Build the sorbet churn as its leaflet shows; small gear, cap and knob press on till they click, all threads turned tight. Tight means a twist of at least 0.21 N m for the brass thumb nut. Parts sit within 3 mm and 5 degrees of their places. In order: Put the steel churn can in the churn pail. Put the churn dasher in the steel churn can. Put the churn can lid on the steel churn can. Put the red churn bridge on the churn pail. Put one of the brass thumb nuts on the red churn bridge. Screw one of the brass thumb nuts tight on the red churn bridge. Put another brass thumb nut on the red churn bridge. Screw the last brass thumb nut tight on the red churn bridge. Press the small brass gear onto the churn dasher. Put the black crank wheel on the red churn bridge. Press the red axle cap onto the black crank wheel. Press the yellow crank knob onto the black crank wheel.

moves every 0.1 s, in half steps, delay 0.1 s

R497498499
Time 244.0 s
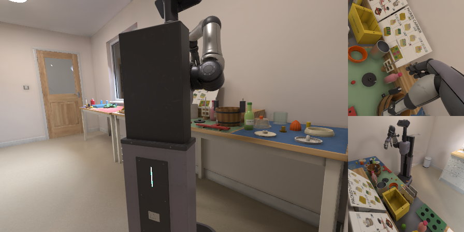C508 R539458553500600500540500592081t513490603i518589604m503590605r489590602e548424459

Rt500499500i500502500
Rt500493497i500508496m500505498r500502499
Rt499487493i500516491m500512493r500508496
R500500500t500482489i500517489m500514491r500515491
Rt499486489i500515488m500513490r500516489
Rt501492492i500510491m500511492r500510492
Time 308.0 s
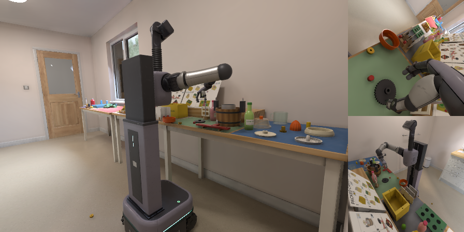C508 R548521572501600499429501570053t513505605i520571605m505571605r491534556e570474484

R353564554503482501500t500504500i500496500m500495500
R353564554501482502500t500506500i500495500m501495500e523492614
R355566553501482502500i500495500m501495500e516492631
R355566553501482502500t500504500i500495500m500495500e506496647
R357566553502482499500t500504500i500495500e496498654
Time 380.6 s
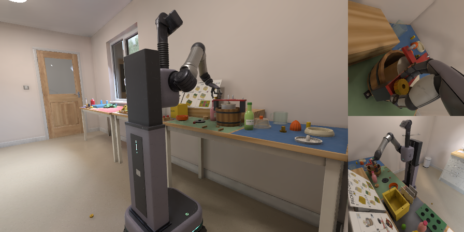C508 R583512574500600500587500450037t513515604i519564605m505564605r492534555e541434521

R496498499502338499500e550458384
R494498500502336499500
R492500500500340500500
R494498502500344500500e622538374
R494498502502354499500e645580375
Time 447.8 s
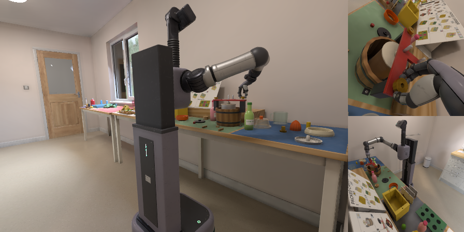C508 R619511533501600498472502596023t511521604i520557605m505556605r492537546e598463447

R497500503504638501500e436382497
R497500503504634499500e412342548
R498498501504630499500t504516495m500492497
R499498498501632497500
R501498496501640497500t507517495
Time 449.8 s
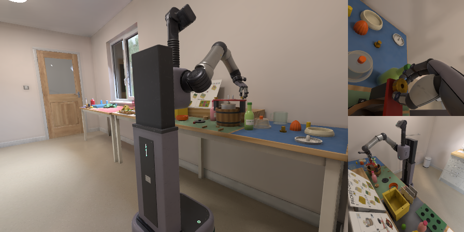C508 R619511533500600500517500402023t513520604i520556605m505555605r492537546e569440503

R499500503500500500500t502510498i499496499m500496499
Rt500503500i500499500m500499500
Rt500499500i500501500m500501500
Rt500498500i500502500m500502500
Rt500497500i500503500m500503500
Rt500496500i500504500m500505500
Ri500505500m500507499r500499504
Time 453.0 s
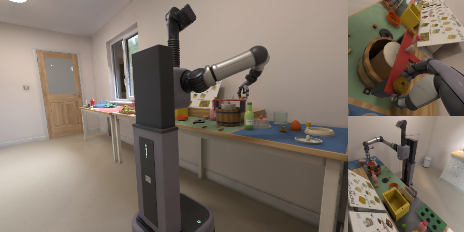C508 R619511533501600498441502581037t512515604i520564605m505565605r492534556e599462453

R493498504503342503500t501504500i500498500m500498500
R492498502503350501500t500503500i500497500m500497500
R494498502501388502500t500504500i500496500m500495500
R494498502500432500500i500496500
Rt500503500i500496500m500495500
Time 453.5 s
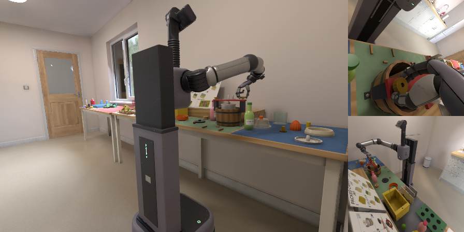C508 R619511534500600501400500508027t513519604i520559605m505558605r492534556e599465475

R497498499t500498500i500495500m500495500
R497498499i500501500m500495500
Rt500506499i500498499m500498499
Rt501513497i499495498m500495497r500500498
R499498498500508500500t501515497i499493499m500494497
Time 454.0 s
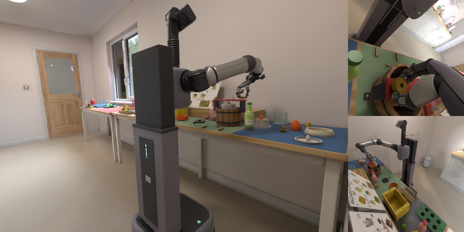C508 R619511534500600500400500503024t512520604i520557605m505556605r492534555e599465477

R499498498500546500500t501511498i499495499m500494498r500500497e509502455
R497498499500590500500m500494498
R499498498500626500500t502511498i499494499r500500498
R499498498500646500500t503513497i499493498m500493497r500500498
R498498501501654502500t503514496i499492498m500492497r500500498
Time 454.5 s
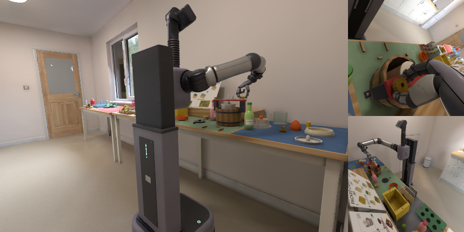C508 R619511534501600500411501545023t512521604i520557605m505556605r492534552e600465467

R498498501503658501500t503514496r500500498e476480369
R497498499503656501500m499491497r500500498
R496498499504652501500r500501498
R494498502504646501500
R495498504506640500500
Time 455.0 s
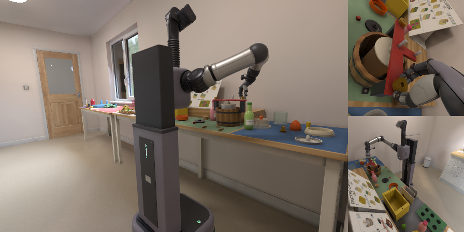C508 R619512533501600498500502600022t512521604i520557605m504555605r492535548e594457443

R495498504504634501500m500493497r500501499
R494498502504632499500
R496498499504632499500
R497496499501640497500t505516496m501494498r500501499
R497496499501648497500
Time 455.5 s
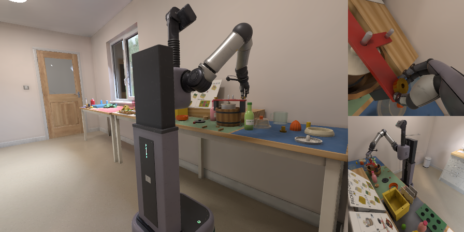C508 R619512533499600499577502564023t510521604i520556605m504555605r492536547e576430459

R497496499501654497500e398454664
R498498501501656496500
R497498503501658496500e454516636
R497498503499658496500
R497498503499658498500
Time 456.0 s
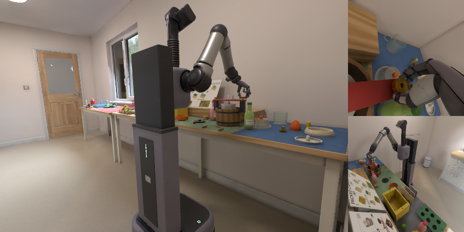C508 R619511533499600500595501469023t511520604i520556605m505555605r492536547e562426487

R497498505499658498500
R497498505499656498500t506517496
R497498505498646501500
R497498505498606501500
hold
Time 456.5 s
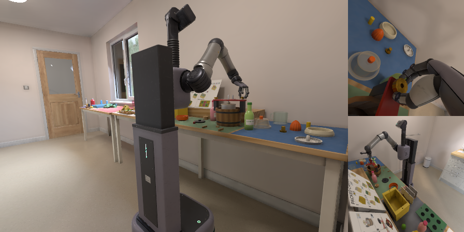C508 R618511533500600500529500404023t512520604i520556605m505555605r492536547e565438504

hold
R501498502499510498500
hold
hold
hold
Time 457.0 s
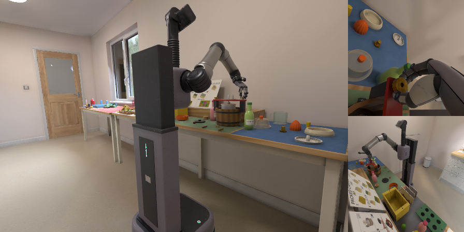C508 R618511533500600500517500402024t512520604i520558605m505556606r492536547e566440505

Rt503511497i499494498m500495498
Rt501503500i500498500m500499500
Rt500499500i500501500m500501500
Rt500498500i500502500m500502500
Rt501497500i500503500m500503500
Rt501496500i500504500m500505500
Rt501495500i500505500m500506500r500499504
Rt500497500r500497505
Rr500498506
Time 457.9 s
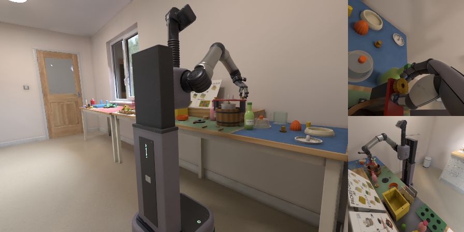C508 R619511533500600500517500402034t513516604i520562605m505562606r492536548e566441505

Rr500499505
R498500501500490500500
R497500499500450500500r500500502e485470478
R497498499500406500500
R497496499500372500500
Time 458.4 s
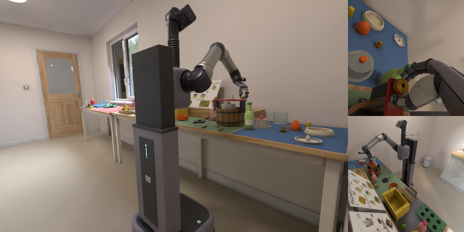C508 R619512534500600500523500403038t513514604i520564605m505564606r492534555e566440505

R497496499500354500500e465428421
R496498501500346500500
R496498501500344500500
R495498504500344500500e509454386
R494498502500344500500
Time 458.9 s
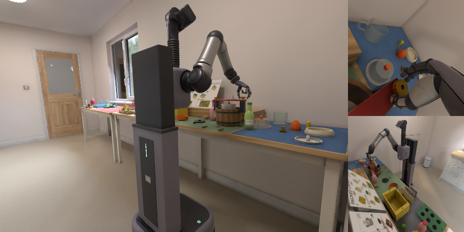C508 R619512533500600500594500467038t513514604i520564605m505564606r492534555e560425487

R494498502501344502500
R494500502503346501500e590526340
R495500504502352499500
R497500503502360499500
R499498504501366497500e635652341
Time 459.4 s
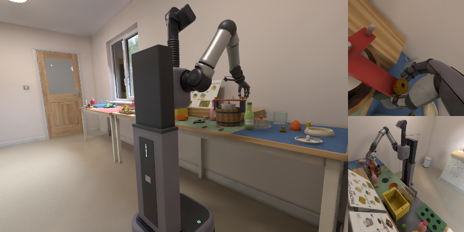C508 R618512533499600499584502555038t513514604i520564605m505564606r492534555e571426464

R503498501501368497500
R503498497504368499500
R505496494504362499500
R503496495503356501500
R499496498503350501500
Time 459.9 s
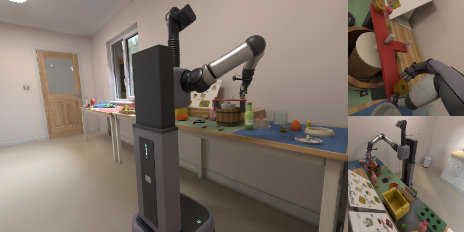C508 R619512534500600498503502600038t513514604i520564605m505564606r492534555e595457444

R498496501504346501500
R497498503505342503500
R495498504505342503500t500501500m500499500
R494498502503342501500t500506499i499497500m500496499
R492498502503356501500t500505500i500495500m500494500
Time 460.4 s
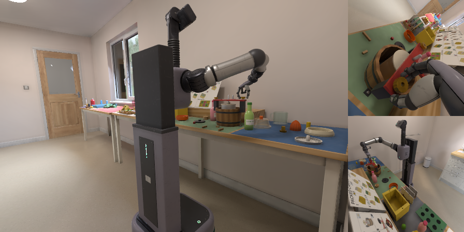C508 R619512533501600499417501556037t513515604i520564605m505564606r492534555e600464464

R494498502501396502500t500504500i500495500m500495500
Rt500503500i500495500m500495500
Rt500503500i500495500m500495500
Rt500501500i500499500m500495500
R497498499i500499500m500499500
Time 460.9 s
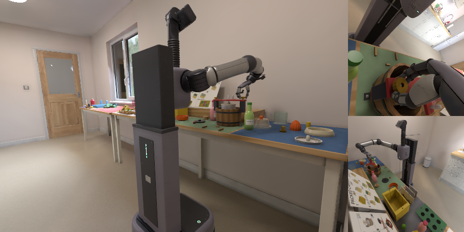C508 R619512534499600500400499505026t513519604i520558606m505557605r492534555e599466477

Rt500507499i499496499m500497498r500500499
Rt501512497i499493498m500495497r500500497
R497498499499514498500e506504486
R498498501499554498500t501512497i499493498m500494498
R498498501499598498500r500500498
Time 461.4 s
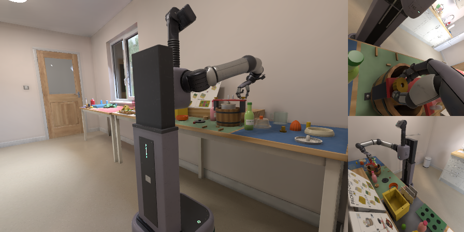C508 R619512534500600500401500511023t513521604i520557605m505556605r492534552e600466475

R498496501500632500500t501512497m500493498r500500498
R497498499503648501500t501514496i499492498r500500498
R498498501503654501500t502516496i499491498m500491497r500500498
R498498501503656501500r500500498e473476374
R498498501503654501500r500501498
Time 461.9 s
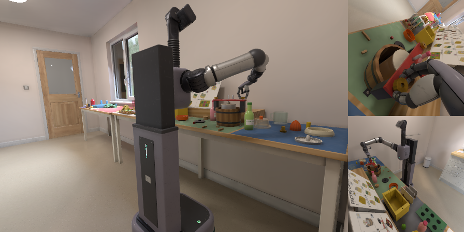C508 R619512534501600498448502585023t512522604i521557605m506556605r492534549e598461451

R496498501504650501500i498490498m499491497
R495498504504644501500r500501499
R495498504504638499500
R496498501504632499500
R497498499504630499500t503517495i499493498m500493497r500501499e383340608
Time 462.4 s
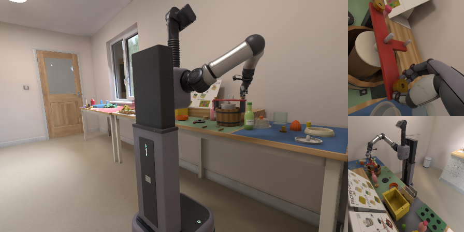C508 R619512534500600498538502592022t511520604i520555605m505555605r492535548e588444446

R499498498504634499500
R499498498502642499500t506518495
R499498498501650497500e374430673
R500498500501654496500
R498498501499656496500
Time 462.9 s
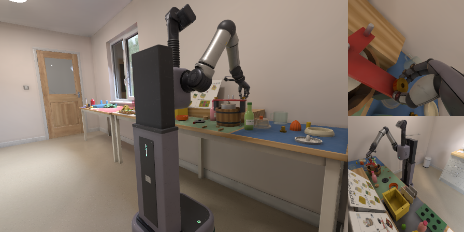C508 R619512533498600500593502536022t512521604i520556605m505555605r492536547e568425469

R499498503499656496500e459524632
R497498503499658498500
R497498503499658498500e506556607
R495500504500658500500
R495500504498656501500
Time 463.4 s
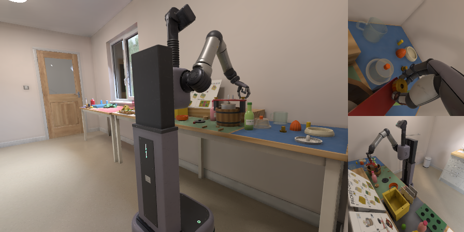C508 R619512533501600501572500431023t512520604i520555605m505554605r492536547e561431497

R495500504499638503500
R495498504499596503500
hold
R497498503
hold
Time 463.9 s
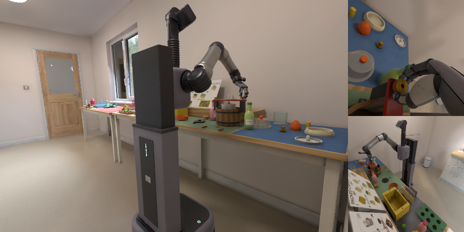C508 R619512533501600500520500402023t512520604i520555605m505555605r492536547e565440505

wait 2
Rt503511498i499495499m500496499
Rt500502500i500499500m500499500
Rt500499500i500501500m500501500
Rt500498500i500502500m500502500
Rt501497500i500504500m500503500
Rt501494500i500507500m500507500r500499501
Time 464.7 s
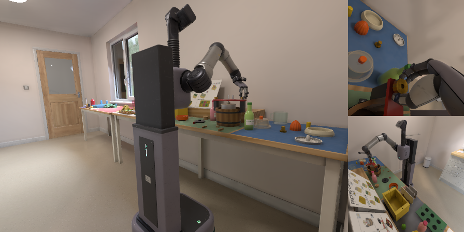C508 R619512533500600500518500402028t512518605i520558606m505558605r492536547e566440505

Rt501496500m500507500r500499504
Rm500505500r500499504
Rr500499505
Rr500499504
R498500501500484500500t500501500r500499504e500492492
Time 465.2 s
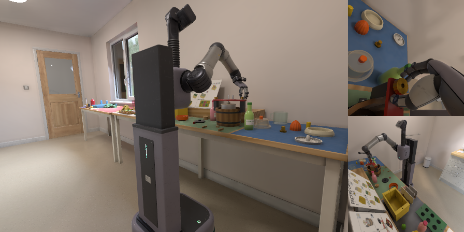C508 R619512533500600500518500402038t512514605i520564606m505565605r492534552e566440506

R498498501500442500500
R499498498500400500500
R497498499499366498500e459430437
R496498499499352498500
R496498501500346500500
